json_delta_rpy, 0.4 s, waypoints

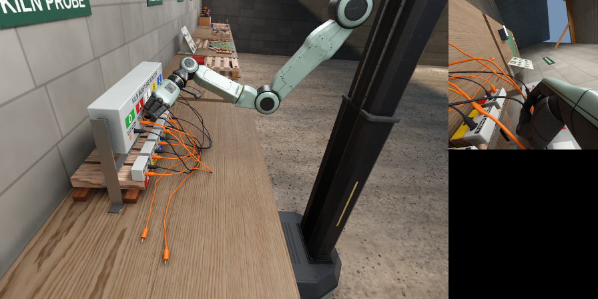R 740 121 212, 59 23 -78, -1 96 27, 0, tips 23 49 126, 26 60 129, 8 54 76, -14 52 67. Base. Camera 491 939 622, -3 -85 -53, -100 0 6

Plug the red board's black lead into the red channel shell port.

{"arm": {"position": {"x": 18.0, "y": 0.0, "z": 2.0}, "rotation": {"roll": -0.2, "pitch": 0.6, "yaw": -0.1}, "thumb": {"thumb_x": 2.7, "thumb_y": 18.7, "thumb_z": -9.4}, "index": {"index_x": 3.0, "index_y": -15.9, "index_z": -10.4}, "middle": {"middle_x": 0.0, "middle_y": -0.2, "middle_z": -0.2}, "ring": {"ring_x": 0.0, "ring_y": -0.7, "ring_z": 0.9}}, "base": {"forward": 0.6, "left": 0.0, "turn_left": 0.0}}
